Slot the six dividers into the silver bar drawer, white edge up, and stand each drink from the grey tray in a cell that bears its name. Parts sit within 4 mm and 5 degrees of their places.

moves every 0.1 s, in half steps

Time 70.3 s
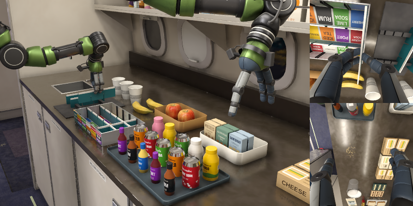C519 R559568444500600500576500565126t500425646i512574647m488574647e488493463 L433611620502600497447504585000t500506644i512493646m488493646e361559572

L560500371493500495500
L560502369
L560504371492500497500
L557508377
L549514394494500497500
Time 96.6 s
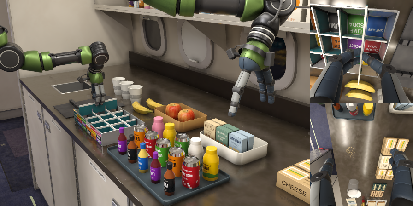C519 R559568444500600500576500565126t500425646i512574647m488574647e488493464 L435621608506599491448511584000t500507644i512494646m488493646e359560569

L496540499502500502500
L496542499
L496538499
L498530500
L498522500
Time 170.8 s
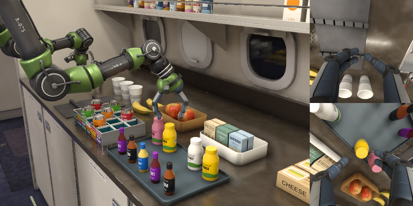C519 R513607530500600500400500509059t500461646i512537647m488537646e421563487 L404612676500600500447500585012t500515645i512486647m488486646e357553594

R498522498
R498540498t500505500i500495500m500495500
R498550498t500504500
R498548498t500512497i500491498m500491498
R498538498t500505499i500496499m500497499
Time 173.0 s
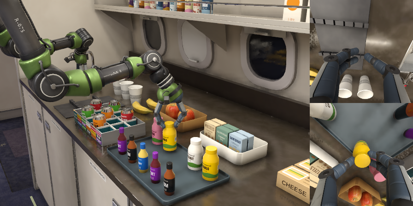C519 R513615530500600500400500509027t500478644i512522646m488523646e421564487 L404612676500600500447500585012t500515645i512486647m488486646e357553594

R496402501
R493378505
R486376514500498500500
R479390523500494502500
R466418540500492502500
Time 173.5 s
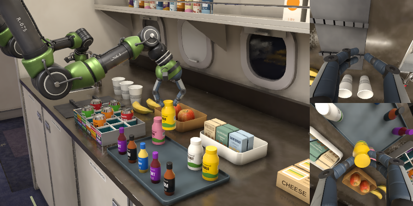C519 R511594532500600500400500508027t500478644i512522646m488522646e423563489 L404612676500600500447500585012t500515645i512486647m488486646e356553594

R454452558500488502500
R439478578500484500500
R428492597500480500500
R419496608500478502500
R414496611500476502500
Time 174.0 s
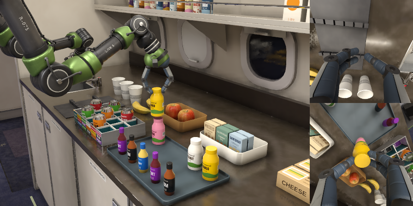C519 R500588548500600500400500497027t500478644i512522646m488522646e421562494 L404612676500600500447500585012t500515645i512486647m488486646e356553594

R412498613502476502500
R412498615502476500500
R414498615502476500500
R414496613500476502500
R414498613500476502500
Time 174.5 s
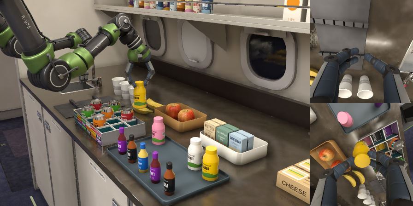C519 R483588571499600499402499481027t500478644i512522646m488522646e417561502 L404612676500600500447500585012t500515645i512486647m488486646e356553594

R414496613502478502500
R412498613502478502500
R412498613502478500500
R412500613500476500500
R414500613500476500500
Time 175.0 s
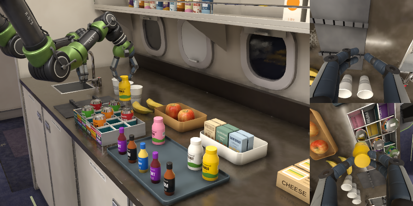C519 R467588592499600499406499467027t500478644i512522646m488522646e415557513 L404612676500600500447500585012t500515645i512486647m488486646e356553594

R414502613502476502500
R414504611502476502500
R421506604502478502500
R431510590502482500500
R446512567502486500500
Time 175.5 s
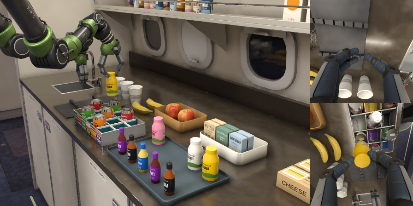C519 R450590617498600498413498451027t500478644i512522646m488522646e411549527 L403612676500600500447500585012t500515645i512486647m488486646e356553594

R464514544502490500500
R479510523
hold
hold
hold
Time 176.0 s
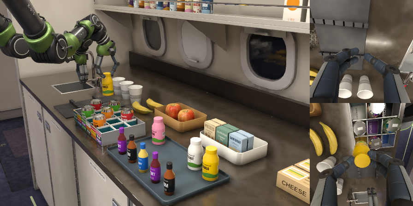C519 R445592624498600499415498447027t500478644i512522646m488522646e410546531 L403612676500600500447500585012t500515645i512486647m488486646e356553594

hold
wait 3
R501496494
hold
hold
hold
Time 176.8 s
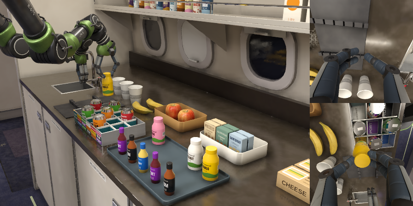C519 R445592623498600499415498447027t500478644i512522646m488522646e410547531 L403612676500600500447500585012t500515645i512486647m488486646e356553594

hold
R499508496
R499522496
R497546495
R499566496
R499586496
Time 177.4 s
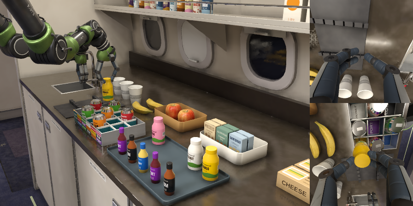C519 R445600623498600499415498447027t500478644i512522646m488522646e410547530 L403612676500600500447500585012t500515645i512486647m488486646e356553594

R501596496
R501590496
R501574496
R499550496t500514496m500486496
R499532496500500498500
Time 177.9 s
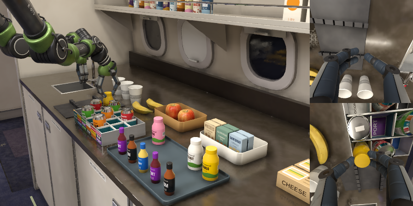C519 R445616623498600499415498447027t500478645i512522646m488522646e410546531 L403612676500600500447500585012t500515645i512486647m488486646e356553594

hold
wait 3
R501500496t500512496i500491497m500490497
Rt500504499i500497499m500497499
R501502496t500499500i500501500m500501500
R498500498t500498500i500502500m500502500
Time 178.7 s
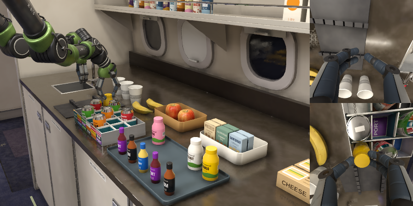C519 R445617623499600499415499447030t500476645i512523646m488523646e410546531 L403612676500600500447500585012t500515645i512486647m488486646e356553594

R498488498t500497500i500503500m500503500
R501470496t500496500i500504500m500504500
R506452489t500495500i500505500m500505500
R516444474
R536450446500504500500
